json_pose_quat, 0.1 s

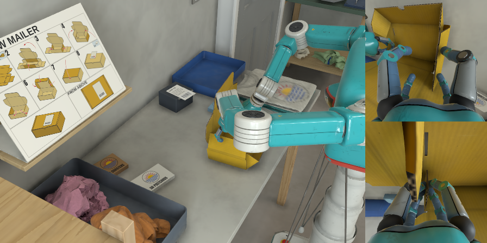R 470 -91 840, 39 2 -92, 64 71 29, 0, tips 0 -5 123, 9 0 122, 0 7 122, -8 0 122. L 439 140 949, -1 -39 -92, -72 64 -27, 76, tips 0 45 123, 44 0 123, 0 -45 123, -43 0 123. Base. Camera 115 1286 1868, 33 -73 -59, -91 -42 1
{"right": {"position": [0.470, -0.091, 0.840], "rotation": [0.182, 0.368, 0.908, 0.086], "gripper": 0.000, "thumb": [0.000, -0.005, 0.123], "index": [0.009, 0.000, 0.122], "middle": [0.000, 0.007, 0.122], "ring": [-0.008, 0.000, 0.122]}, "left": {"position": [0.439, 0.140, 0.949], "rotation": [0.082, 0.385, -0.901, 0.184], "gripper": 0.076, "thumb": [0.000, 0.045, 0.123], "index": [0.044, 0.000, 0.123], "middle": [0.000, -0.045, 0.123], "ring": [-0.043, 0.000, 0.123]}, "base": [0.000, 0.000, 0.000]}

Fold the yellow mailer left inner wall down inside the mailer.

{"right": {"position": [0.469, -0.092, 0.828], "rotation": [0.175, 0.366, 0.910, 0.081], "thumb": [0.000, 0.017, 0.105], "index": [-0.021, 0.000, 0.097], "middle": [0.000, -0.024, 0.096], "ring": [0.023, -0.001, 0.097]}, "left": {"position": [0.435, 0.191, 0.950], "rotation": [0.079, 0.387, -0.904, 0.167], "thumb": [0.000, 0.045, 0.124], "index": [0.045, 0.000, 0.123], "ring": [-0.044, 0.000, 0.123]}}
